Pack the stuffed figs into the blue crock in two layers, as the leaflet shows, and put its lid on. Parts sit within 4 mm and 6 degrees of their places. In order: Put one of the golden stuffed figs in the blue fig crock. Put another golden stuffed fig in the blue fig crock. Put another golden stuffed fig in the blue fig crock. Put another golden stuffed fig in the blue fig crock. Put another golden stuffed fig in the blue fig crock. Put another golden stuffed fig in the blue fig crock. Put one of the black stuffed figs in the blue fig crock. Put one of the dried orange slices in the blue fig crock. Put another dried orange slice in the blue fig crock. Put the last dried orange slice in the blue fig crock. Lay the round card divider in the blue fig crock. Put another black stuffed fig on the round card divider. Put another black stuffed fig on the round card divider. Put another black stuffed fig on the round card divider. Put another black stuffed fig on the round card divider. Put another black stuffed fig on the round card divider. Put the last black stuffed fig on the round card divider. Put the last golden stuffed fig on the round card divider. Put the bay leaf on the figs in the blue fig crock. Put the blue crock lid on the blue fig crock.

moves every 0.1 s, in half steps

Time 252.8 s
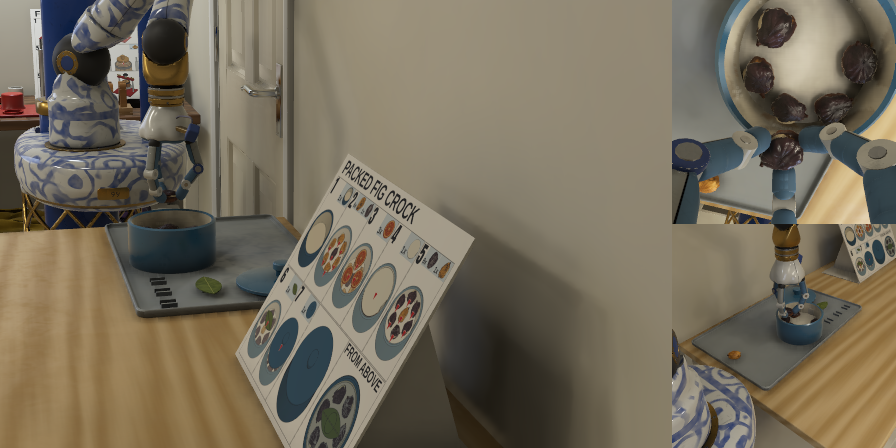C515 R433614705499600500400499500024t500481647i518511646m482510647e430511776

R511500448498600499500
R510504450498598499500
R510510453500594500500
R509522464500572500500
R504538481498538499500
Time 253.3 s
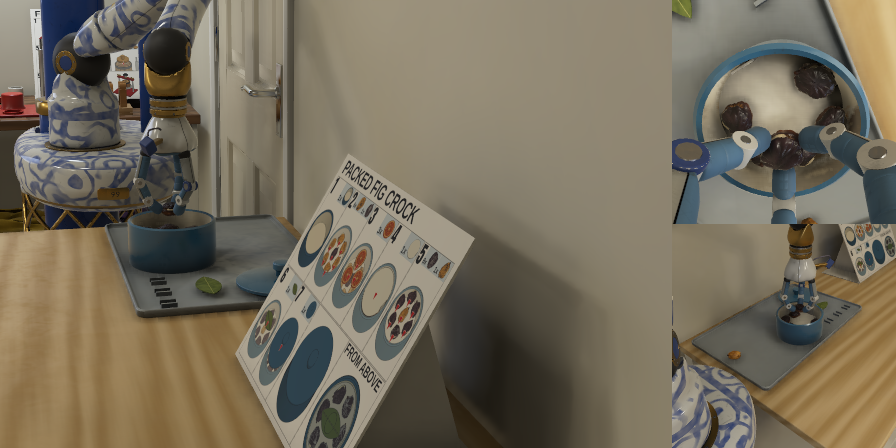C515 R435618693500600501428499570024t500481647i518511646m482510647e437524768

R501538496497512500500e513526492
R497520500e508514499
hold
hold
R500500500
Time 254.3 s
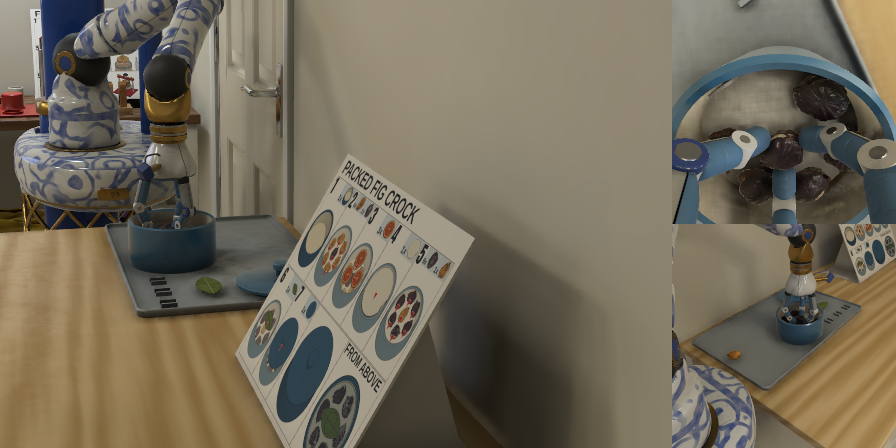C515 R435628693500600500430500571025t500480647i518511646m482510647e440529766

Rm502499499
R500502500i498499499
R500500500
Rt500501499
Rt500501500i499499500m501499500
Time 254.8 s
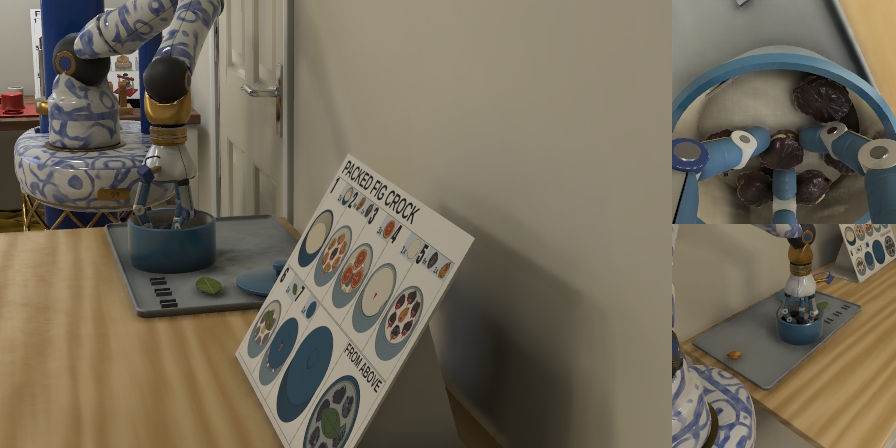C515 R435628693500600500430500571026t500480646i518511646m482511647e440530766

Rt500501500i499500500m500499500
Rt500499500i501501500m499500500
Rt500498500i502501500m498501500
Rt500497500
Rm498501500
hold
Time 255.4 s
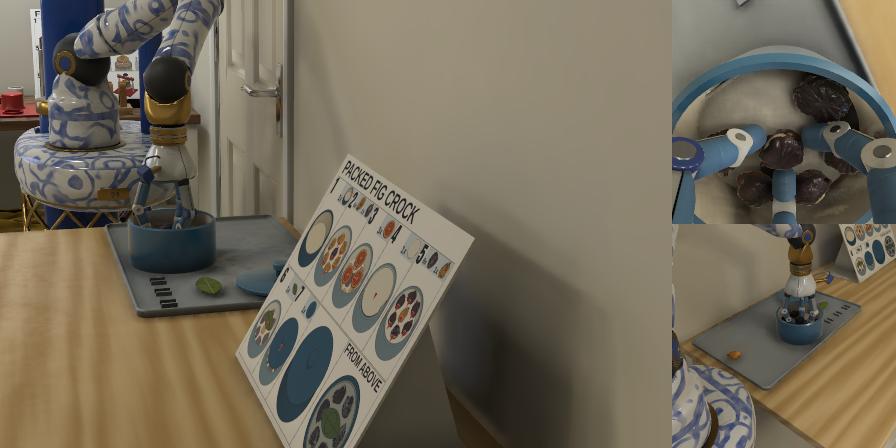C515 R435628693500600500430500571032t500476647i520512647m479512647e440530766

hold
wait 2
R500492500
R500478500
R500470500500510500500
R500470500501528498500
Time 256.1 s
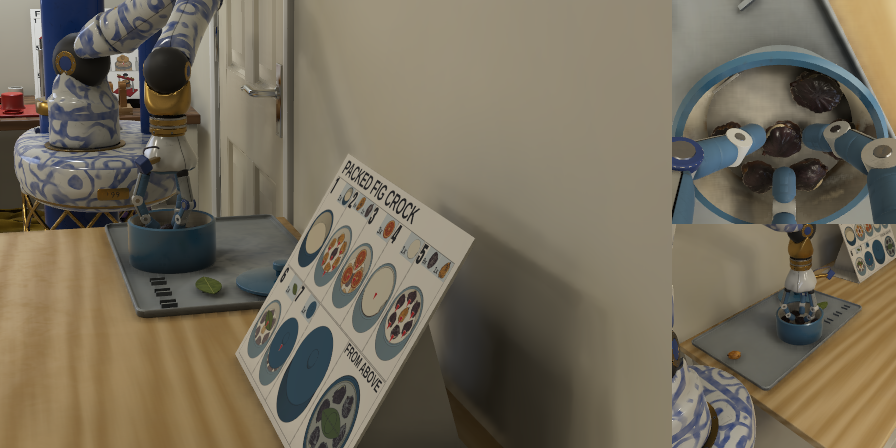C515 R435625693500600500432500573032t500476647i520512647m479512647e439528767

R500476500501542498500
R500482500500548500500
R500490500500536500500
R500496500500518500500
hold
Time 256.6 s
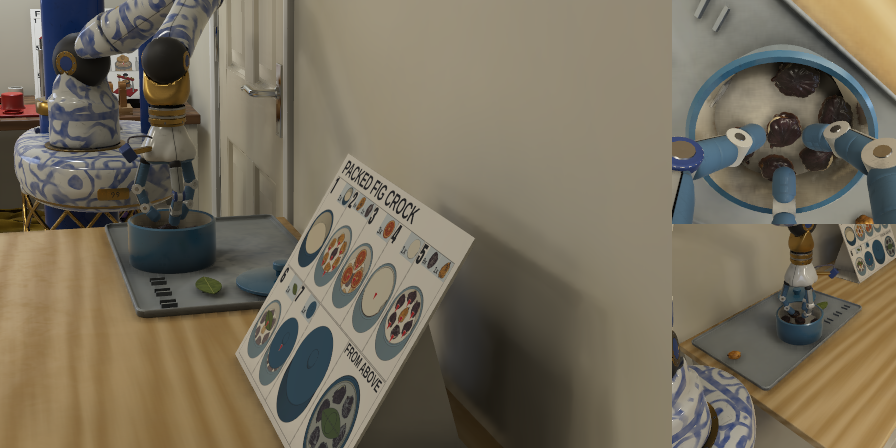C515 R435621693500600500458500591032t500476647i520512647m479512647e440528768

R500500500
hold
Rt500503500i500500501m501500500
Rt500517500i499501504m502499503
Rt500537495i499502507m504497506
Rt500548486i493500507m501498508
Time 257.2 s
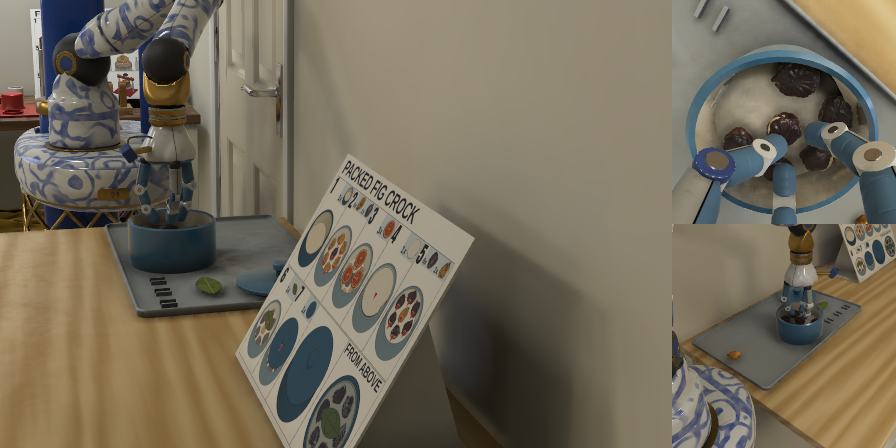C515 R435621693500600500458500591018t500502646i521514653m480512652e440528768

Rt500537485i492499504m505496504
hold
Rt500507495i497499500m504497500
Rt500505496i498499500m503498500
Rm501499500
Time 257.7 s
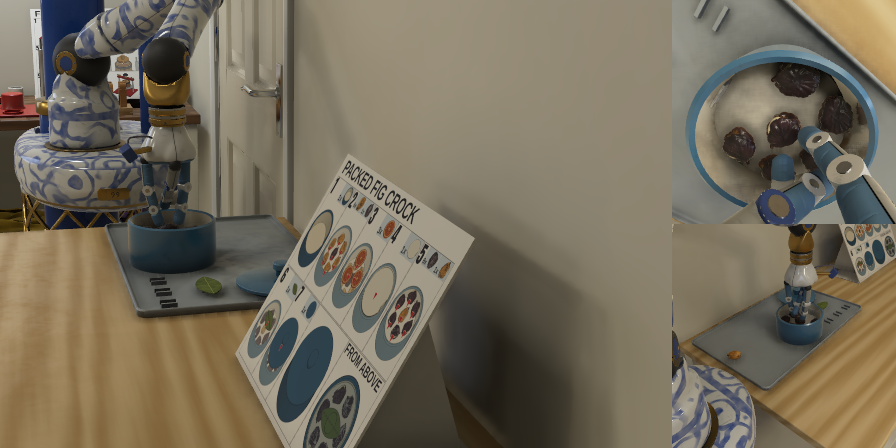C515 R435621693500600500458500591030t500532631i514513655m484508655e440528768

R499508504m501500500
R499522514500498500500e511510508
R500528513
R502522497
R503510482500496500500
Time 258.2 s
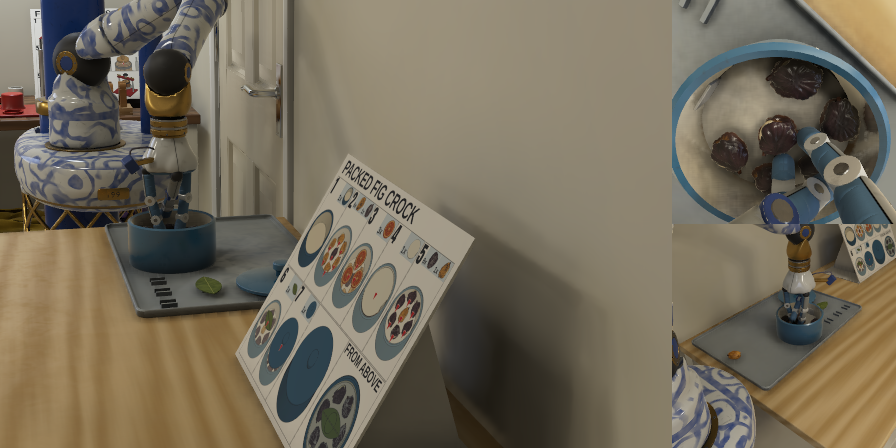C515 R435625695500600500457500590030t500534630i513513655m485508655e442530769

R504504478500490500500
R505500476500490500500
R506498475500492500500
R508498476
R505500479
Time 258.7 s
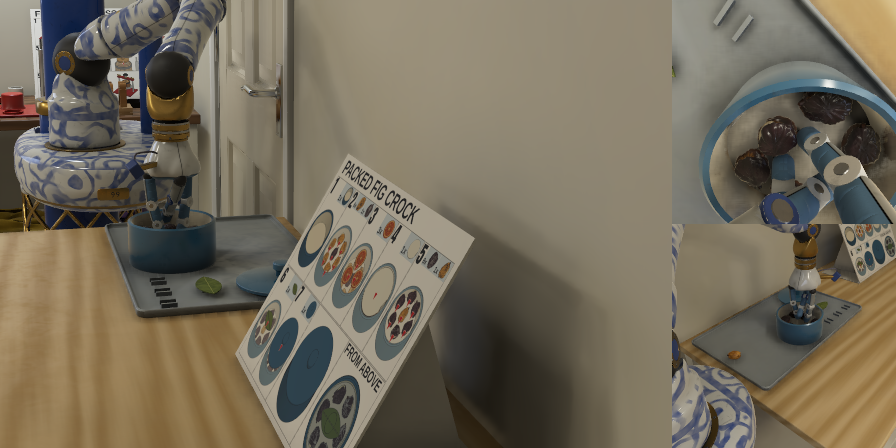C515 R437626688500600500451499587030t500534630i513513655m485508655e441533763

R504500485
hold
hold
hold
hold
R501500496
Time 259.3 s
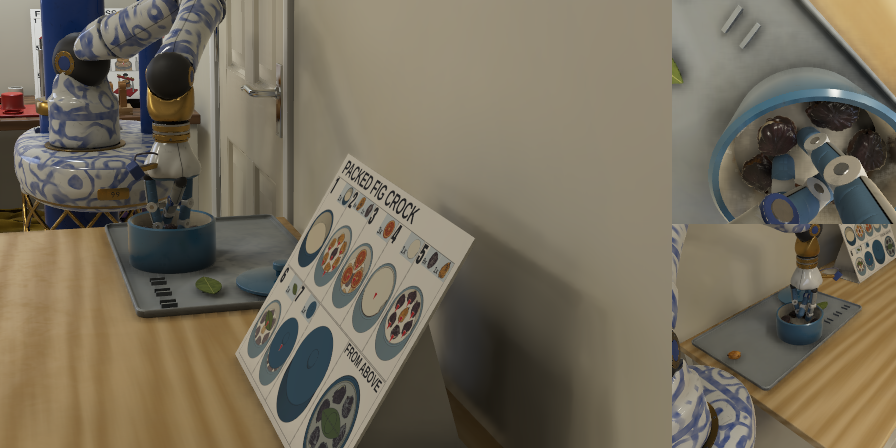C515 R437626686500600500451500587030t500534630i513512655m485508655e440534762

R503500492500502500500
R503500492500504500500
R502500494
hold
R500496500
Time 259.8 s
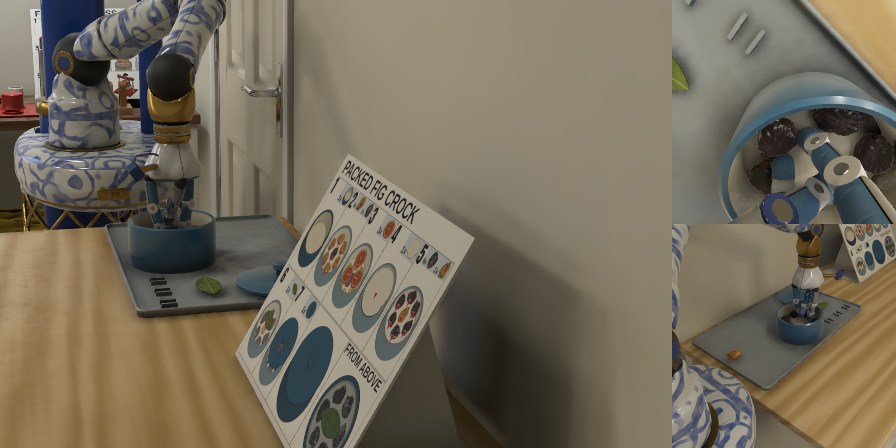C515 R438626685500600500453500588030t500534630i513512655m485508655e440535761

R497476510
R492456524
R489452539
R488462546
R492478531500502500500
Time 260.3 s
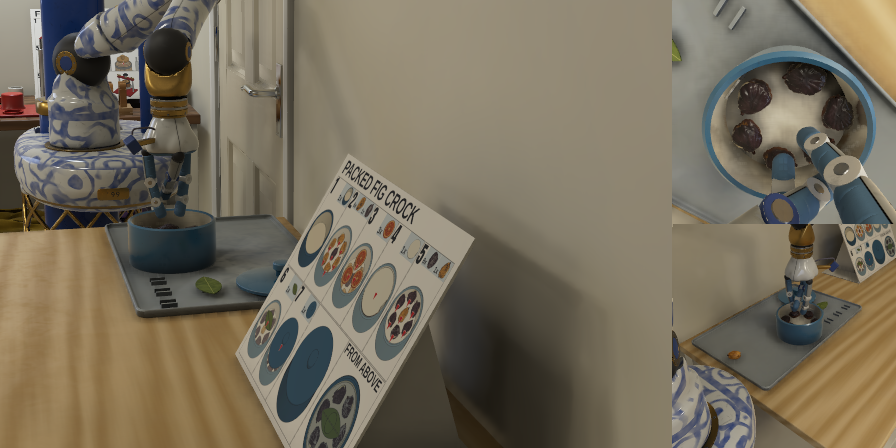C515 R436616693500600500453501588030t500534630i513512655m485508655e439527768

R496492512
hold
hold
R497500500500468500500
R492500501500436500500e488486496
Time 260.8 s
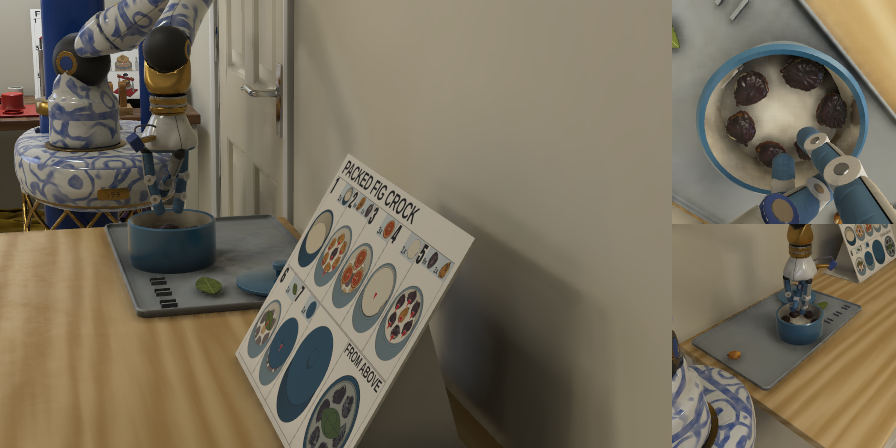C515 R435616694500600500440500580030t500534630i513512655m485508655e439525770

R488498503500412500500
R486500505500396500500
R486498505500388500500
R486498505500388500500
R486498505500386500500e469474492
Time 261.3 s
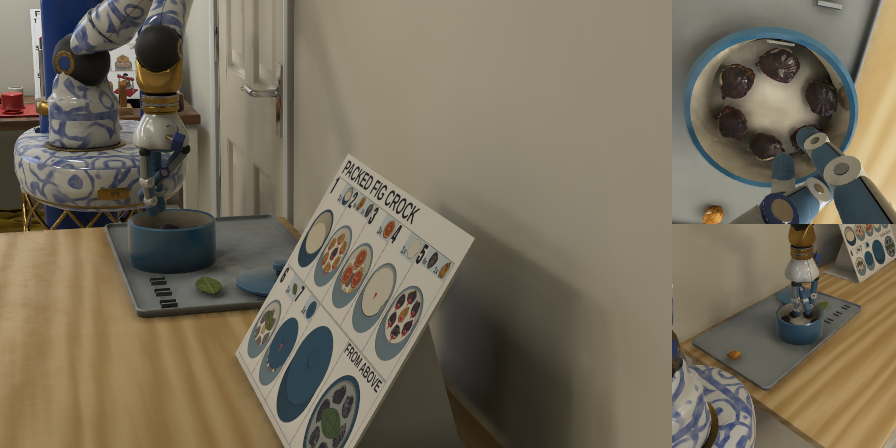C515 R432616695500600500400500497030t500534630i513512655m485508655e431517768

R485500504500386500500
R485500504500386500500
R485498504500388500500
R485498506502386501500
R485498506502386501500
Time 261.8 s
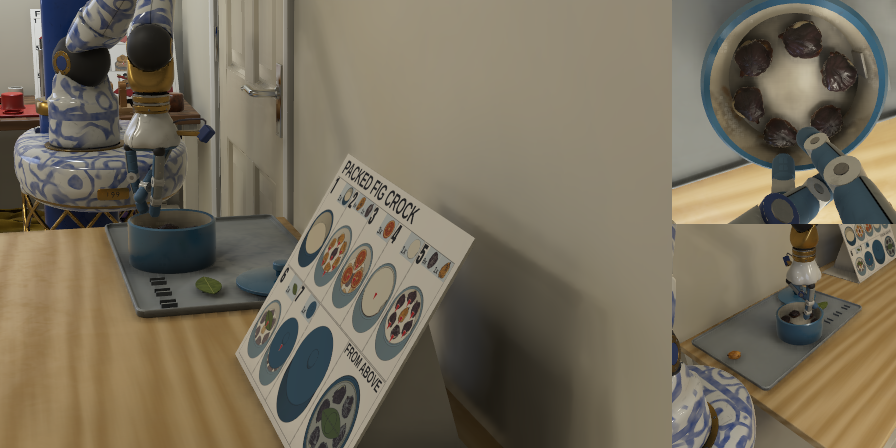C515 R428616696500600500453500412030t500534630i513512655m485508655e422511765

R486498505501386498500e466482489
R485498504501388498500
R485500504500388500500
R486500505500386500500
R486498505500388500500
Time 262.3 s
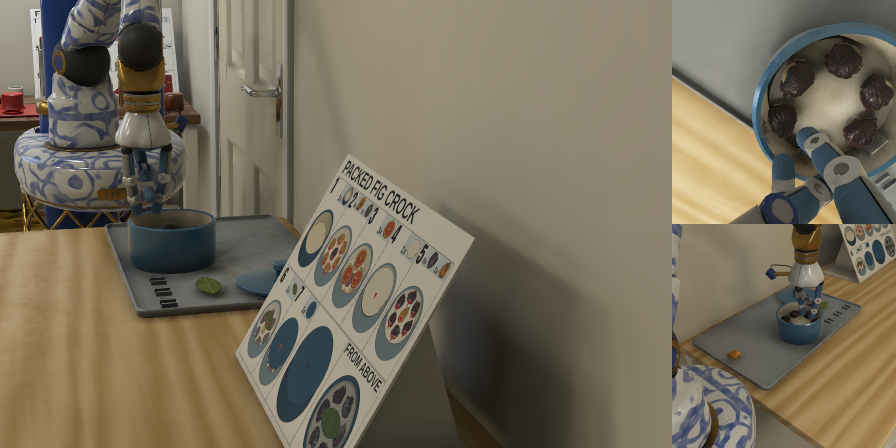C515 R424616697500600500553500415030t500534630i513512655m485508655e412506762

R486500505500390500500
R486506505500398500500
R488514503502414501500
R493528502502448501500e498510483
R497536500e509514484
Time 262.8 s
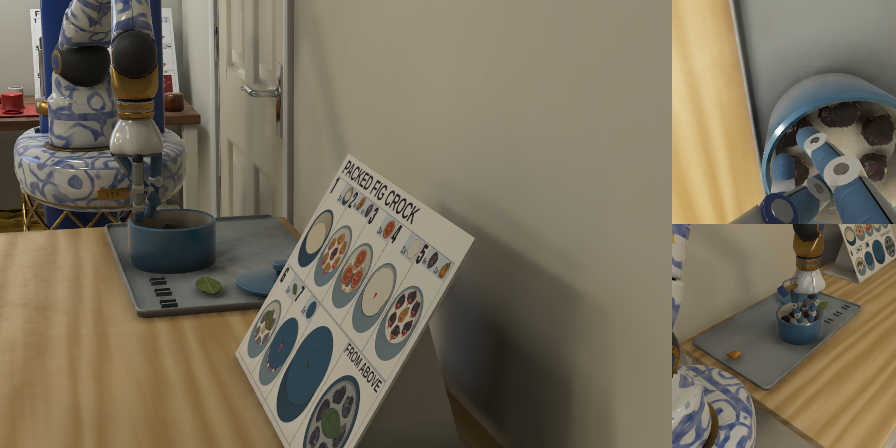C515 R421620698500600500595500470030t500534630i513512655m485508655e405505759

R500526500500498500500e507510490
Re502504497
hold
hold
R502502501
R502506501
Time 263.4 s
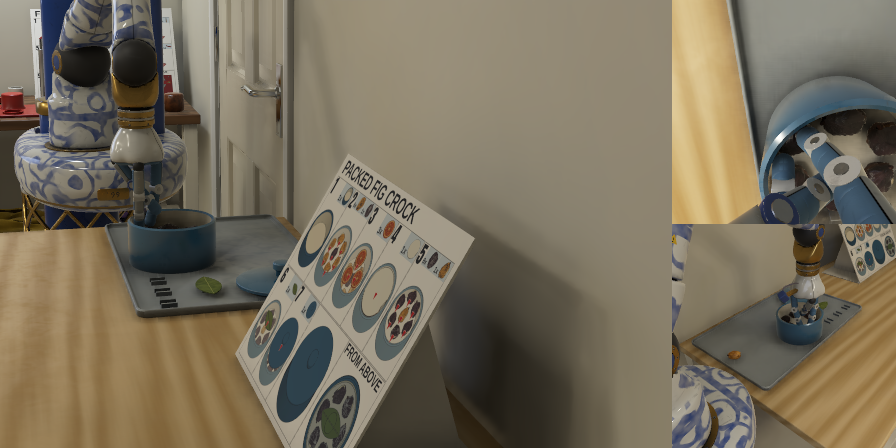C515 R421622698500600500595500470030t500534630i513512655m485508655e406506757

hold
R500502500501498498500
R502500497501494498500
R506500495500488500500
R508500496500484500500
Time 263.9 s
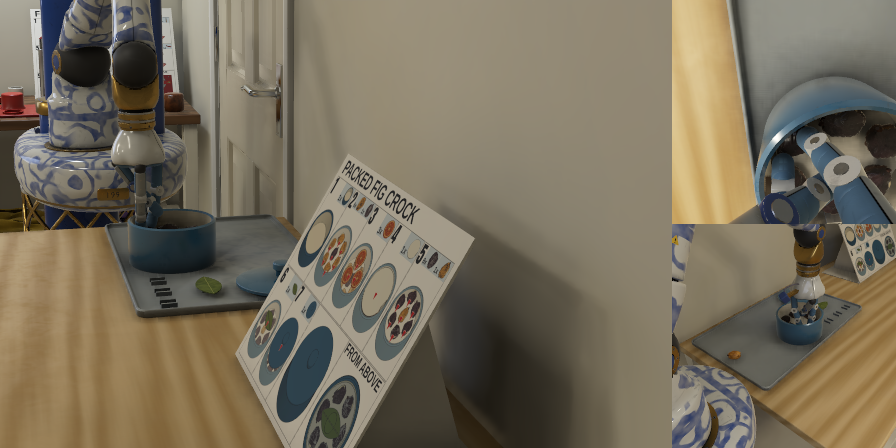C515 R422623697500600500597500474030t500534630i513512655m485508655e406507756

R506500495500484500500
R502502497500486500500
R500502497500486500500
R498500499500484500500
R498500499500486500500
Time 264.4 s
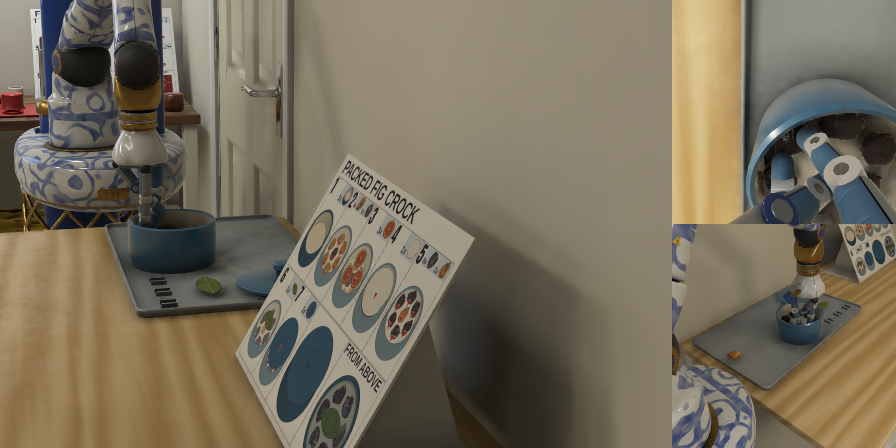C515 R423623697500600500599500488030t500534630i513512655m485508655e405507756

R498500499500490500500
R500498500i499500500m500501501
R500482500
R503462502
R522434504m499500500
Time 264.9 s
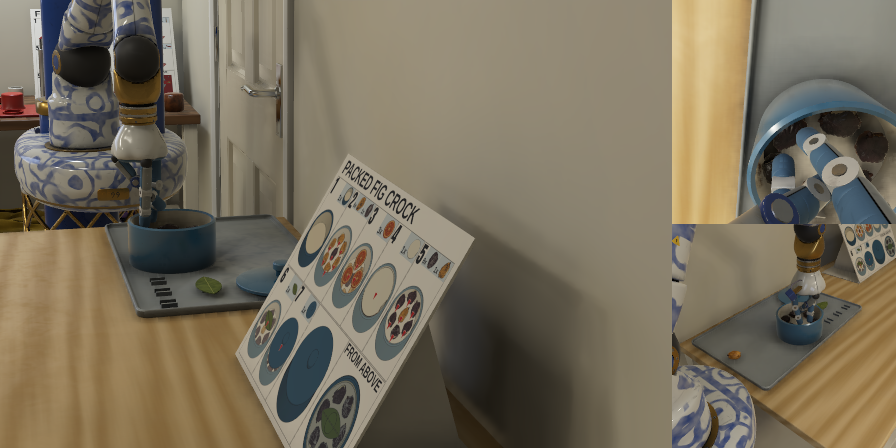C515 R422621697500600500600500493031t500534630i513512655m484509656e404506757

R544418508m501499499
R551422508
R545438506m501499499
R528466503m501499499
Rm495503501
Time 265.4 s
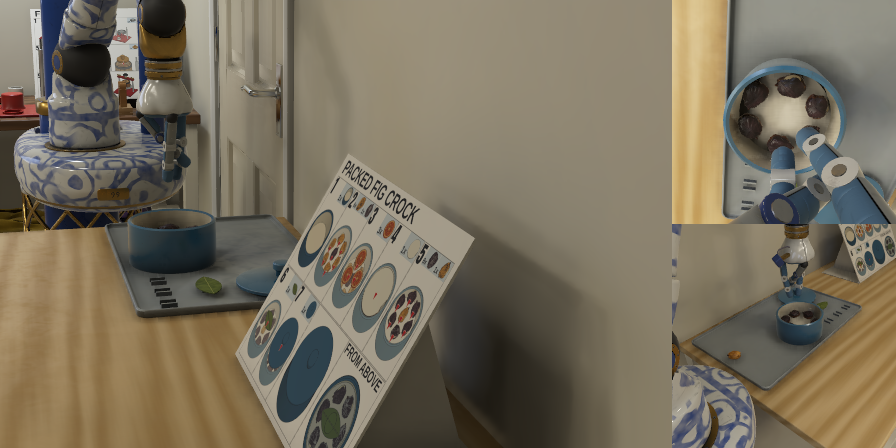C515 R433602698500600500600500493024t500534630i512512655m492504654e404502764

hold
hold
hold
hold
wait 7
R496504495496528502500
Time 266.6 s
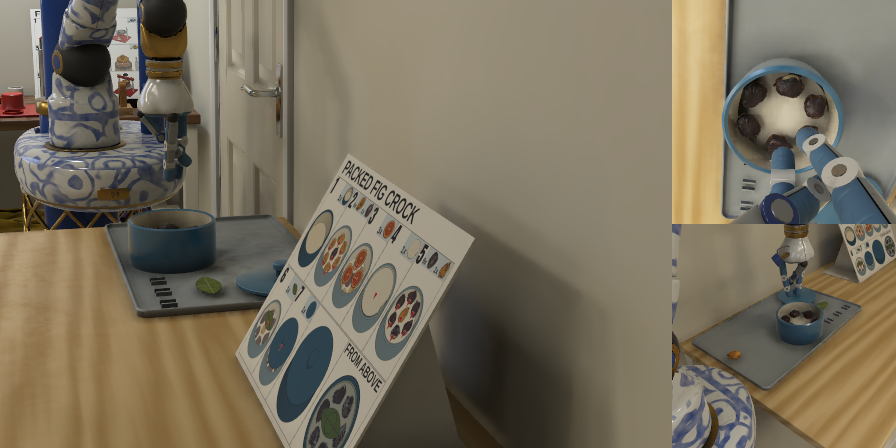C515 R433602698500600500600500493025t500534630i512512655m491505654e404502764

R494508491494556505500e524506508
R492514487491578508500
R492516484488592509500
R490518483484598508500
R490516483482600507500
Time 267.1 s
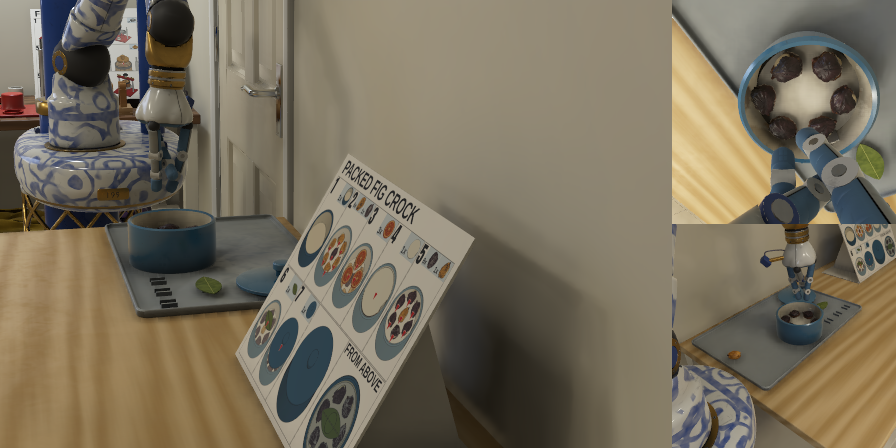C515 R431606694490599493564501423025t500534630i512512655m491505654e413505766

R492518484479600505500
R490518483478598503500e550526513
R490518483476598502500e554530515
R490518483473598500500e552532514
R490518483471596499500e552534514
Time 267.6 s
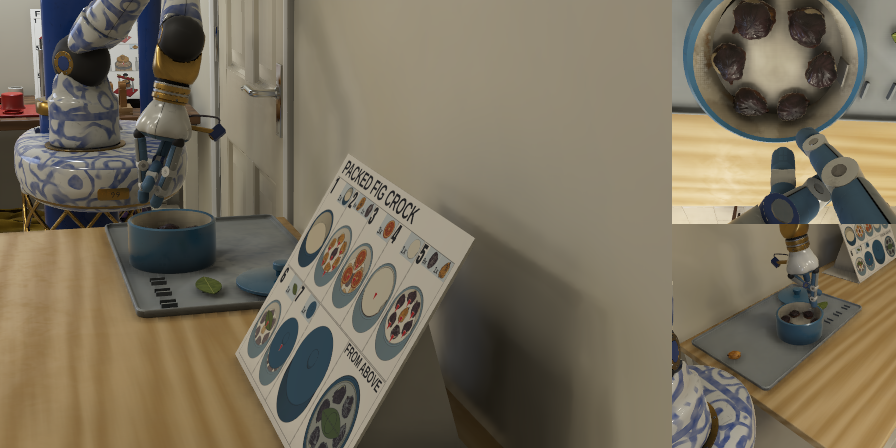C515 R428611689480597486479481404025t500534630i512512655m491505654e426512768

R492520484471590499500
R494532488478564499500
R496544495487534498500
R497546498
R500536500
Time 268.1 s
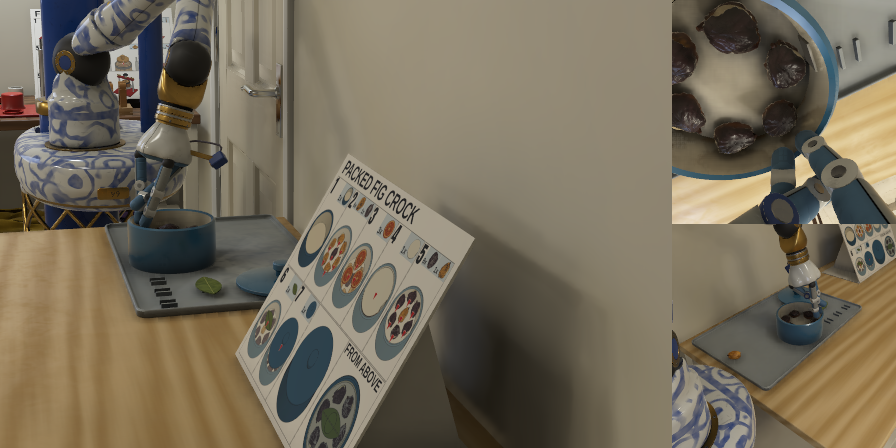C515 R427619687475595481443470424025t500534630i509514655m491505654e435520769

R498526503i503500501
hold
R492522501504502501500i506498501
Ri506497501
Ri508494501
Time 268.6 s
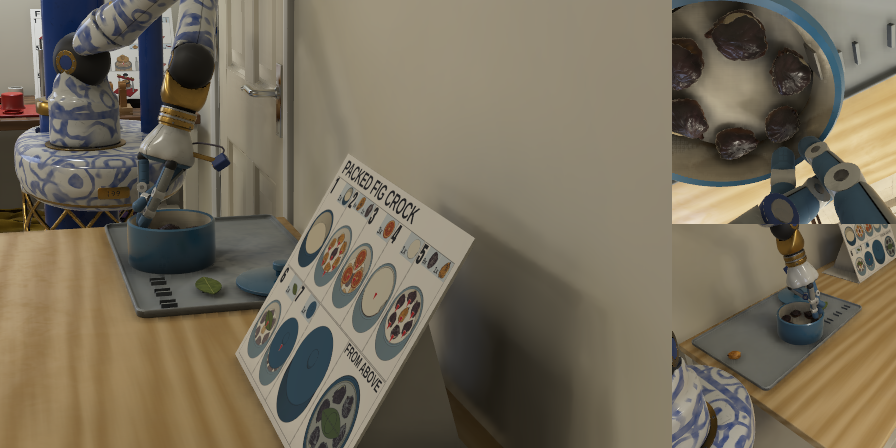C515 R428620687474594479443468424026t500534630i507517654m491505654e436521770

Ri510493502
Ri506496501
R500494500i499500500
R500484500
R500476500i498501500
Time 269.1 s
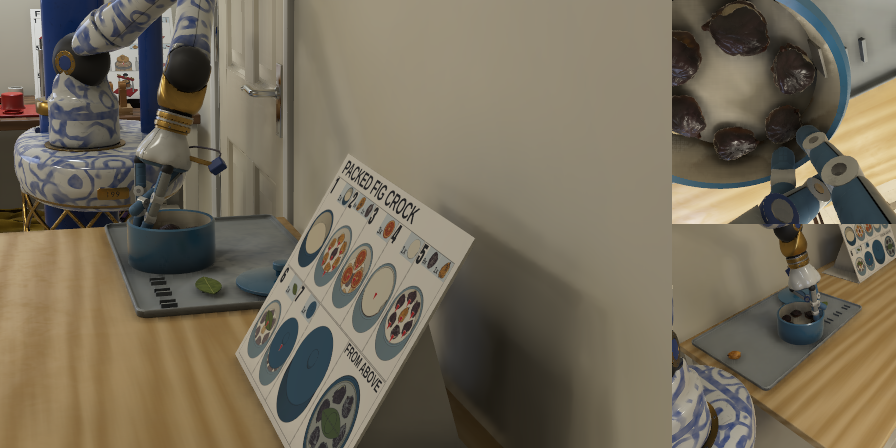C515 R427621687474595482443470424026t500534630i514512656m491505654e435521768

R500468500i499501500
R500464500
R500464500
R500468500
R500480500
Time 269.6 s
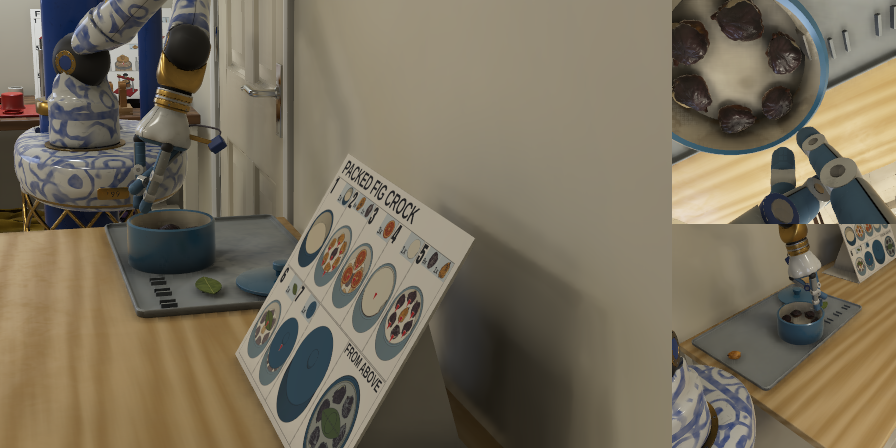C515 R427612687475595482443470424026t500534630i513512656m491505654e433517770

R500494500
R500500500
hold
R504496501502498497500
R520486507508496489500
R533474512514494481500
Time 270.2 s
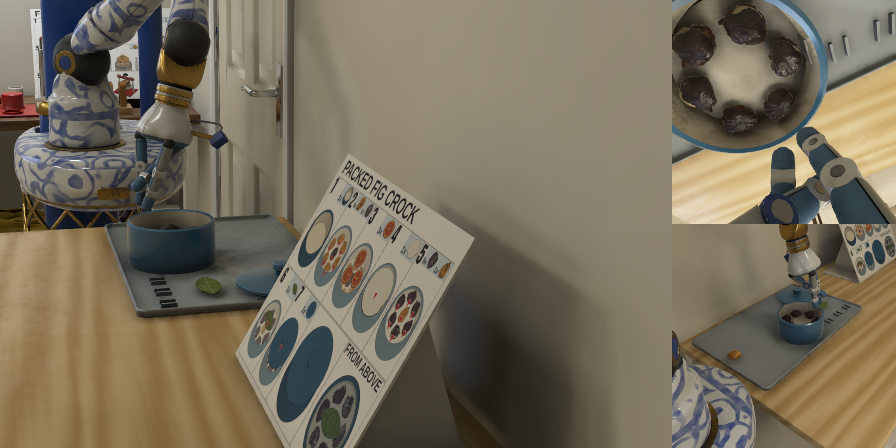C515 R429611688478596484443474422026t500534630i513512656m491505654e431516770

R544466515519494477500
R545464516521492475500
R542468514518492476500
R533476512513494480500
R518486506508498489500
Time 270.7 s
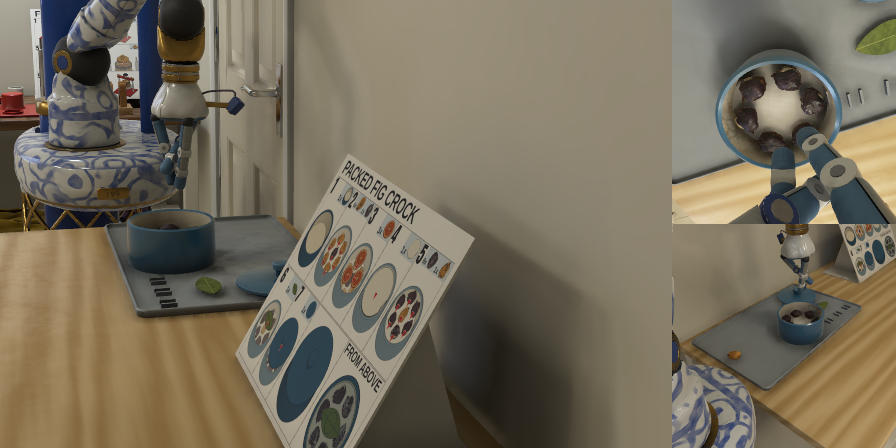C515 R440603692498600498445498416026t500534630i513512656m491505654e423511767

hold
hold
hold
Rt500498502i501500500m494504502
Rt500479515i512506501m483510503
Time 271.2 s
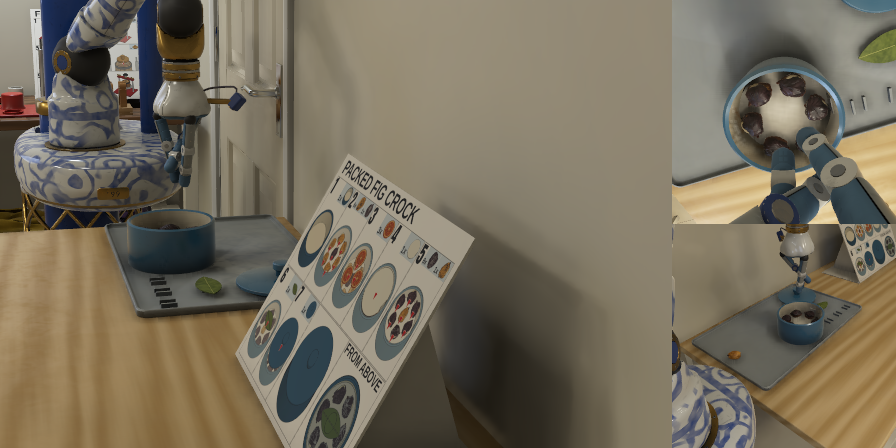C515 R441602692500600500445500416026t500532632i513513656m489506655e423511766

Rt500448525i533516500m464521501
Rt500420521i547523495m454527496
Rt500410503i547523490m457525492
Rt500439494m466520489
Rt500465490
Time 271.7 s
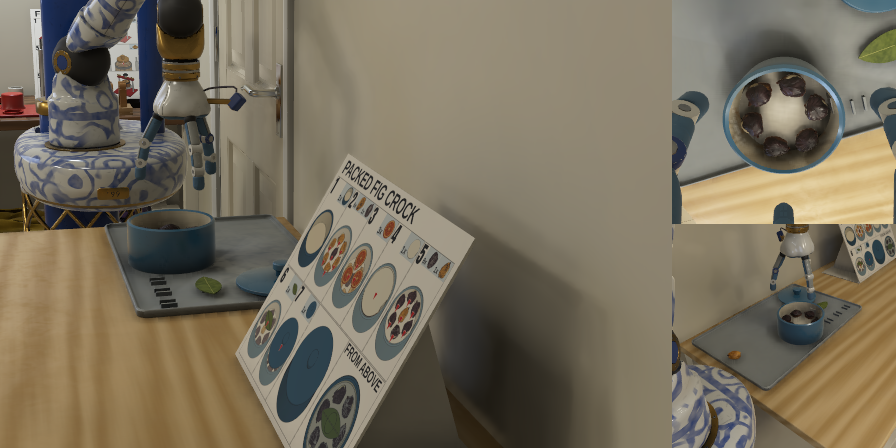C515 R441602692500600500445500416126t500431652i565538650m440534652e423511766

hold
hold
Rt500499500i499500500m500500499
Rt500520507i489495505m508495504
Rt500554510i475488509m528484509
